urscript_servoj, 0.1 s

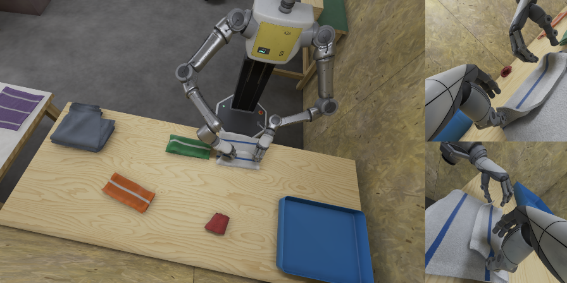R joints 49 44 -52 84 97 -54 -46, 677 -154 55, 0 13 -99, 22 97 13, 54, tips 13 16 134, 24 86 135, 6 86 135, -12 86 131. L joints 39 32 -73 94 -31 -51 84, 672 24 57, 57 -7 -82, -75 36 -56, 40, tips 14 -22 134, 25 -79 135, 7 -79 135, -11 -79 131. Torso joints 771. Base. Camera 1136 -251 1150, -43 0 -90, -15 99 8
servoj([0.8576, 0.7739, -0.9125, 1.4613, 1.6870, -0.9446, -0.7962]) # right
rq_move(121) # right
set_thumb([0.013, 0.016, 0.134]) # right
set_index([0.024, 0.086, 0.135]) # right
set_middle([0.006, 0.086, 0.135]) # right
set_ring([-0.012, 0.086, 0.131]) # right
servoj([0.6726, 0.5611, -1.2800, 1.6396, -0.5375, -0.8916, 1.4716]) # left
rq_move(156) # left
set_thumb([0.014, -0.022, 0.134]) # left
set_index([0.025, -0.079, 0.135]) # left
set_middle([0.007, -0.079, 0.135]) # left
set_ring([-0.011, -0.079, 0.131]) # left
set_torso([0.771])
set_base([0.000, 0.000, 0.0000])

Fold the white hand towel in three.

servoj([0.8552, 0.7794, -0.9092, 1.4634, 1.6909, -0.9473, -0.7994]) # right
rq_move(122) # right
set_index([0.024, 0.086, 0.136]) # right
set_ring([-0.012, 0.087, 0.131]) # right
servoj([0.6731, 0.5643, -1.2802, 1.6425, -0.5359, -0.8876, 1.4707]) # left
rq_move(158) # left
set_thumb([0.013, -0.022, 0.133]) # left
set_index([0.025, -0.078, 0.135]) # left
set_middle([0.007, -0.078, 0.135]) # left
set_base([0.000, 0.000, -0.0004])
